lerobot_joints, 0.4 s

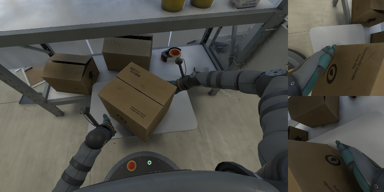R joints 70 44 -116 70 -29 27 -150, 466 -118 379, -21 90 -39, 67 -16 -72, 27, tips 56 104 75, 26 140 101, 4 151 105, -18 145 98, -40 123 85. L joints -12 20 -30 120 0 -65 149, 373 59 378, 59 -68 -43, -11 -60 79, 29, tips 56 -104 75, 26 -142 98, 4 -153 102, -18 -145 97, -40 -124 85. Torso joints 334. Camera 119 -11 959, 50 -8 -86, -15 -99 0
{"right_j1.pos": 69.9, "right_j2.pos": 44.1, "right_j3.pos": -115.7, "right_j4.pos": 70.4, "right_j5.pos": -28.7, "right_j6.pos": 27.5, "right_j7.pos": -149.9, "right_grip.pos": 28, "right_thumb_x.pos": 56.0, "right_thumb_y.pos": 103.8, "right_thumb_z.pos": 74.5, "right_index_x.pos": 26.1, "right_index_y.pos": 139.9, "right_index_z.pos": 101.3, "right_middle_x.pos": 4.5, "right_middle_y.pos": 151.1, "right_middle_z.pos": 105.1, "right_ring_x.pos": -17.7, "right_ring_y.pos": 145.1, "right_ring_z.pos": 97.5, "right_little_x.pos": -39.8, "right_little_y.pos": 122.8, "right_little_z.pos": 85.5, "left_j1.pos": -12.3, "left_j2.pos": 20.1, "left_j3.pos": -29.8, "left_j4.pos": 119.8, "left_j5.pos": 0.3, "left_j6.pos": -65.1, "left_j7.pos": 149.4, "left_grip.pos": 30, "left_thumb_x.pos": 55.7, "left_thumb_y.pos": -103.8, "left_thumb_z.pos": 74.7, "left_index_x.pos": 26.5, "left_index_y.pos": -142.3, "left_index_z.pos": 97.7, "left_middle_x.pos": 4.3, "left_middle_y.pos": -152.9, "left_middle_z.pos": 102.3, "left_ring_x.pos": -17.7, "left_ring_y.pos": -145.3, "left_ring_z.pos": 96.9, "left_little_x.pos": -40.0, "left_little_y.pos": -123.5, "left_little_z.pos": 84.8, "t1.pos": 334.0}

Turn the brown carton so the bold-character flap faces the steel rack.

{"right_j1.pos": 76.2, "right_j2.pos": 53.9, "right_j3.pos": -127.6, "right_j4.pos": 89.1, "right_j5.pos": -29.8, "right_j6.pos": 6.7, "right_j7.pos": -135.7, "right_grip.pos": 29, "right_thumb_x.pos": 55.4, "right_thumb_y.pos": 103.7, "right_thumb_z.pos": 74.5, "right_index_x.pos": 26.4, "right_index_y.pos": 143.1, "right_index_z.pos": 97.1, "right_middle_x.pos": 4.6, "right_middle_y.pos": 154.0, "right_middle_z.pos": 101.2, "right_ring_x.pos": -17.7, "right_ring_y.pos": 144.1, "right_ring_z.pos": 97.5, "right_little_x.pos": -39.8, "right_little_y.pos": 122.8, "right_little_z.pos": 85.5, "left_j1.pos": -1.7, "left_j2.pos": 34.7, "left_j3.pos": -26.6, "left_j4.pos": 112.3, "left_j5.pos": 33.3, "left_j6.pos": -59.4, "left_j7.pos": 127.9, "left_grip.pos": 30, "left_thumb_x.pos": 55.7, "left_thumb_y.pos": -103.8, "left_thumb_z.pos": 73.7, "left_index_x.pos": 26.7, "left_index_y.pos": -142.9, "left_index_z.pos": 97.4, "left_middle_x.pos": 4.3, "left_middle_y.pos": -153.9, "left_middle_z.pos": 102.3, "left_ring_x.pos": -17.6, "left_ring_y.pos": -144.7, "left_ring_z.pos": 96.3, "left_little_x.pos": -40.0, "left_little_y.pos": -123.7, "left_little_z.pos": 84.8, "t1.pos": 333.7}
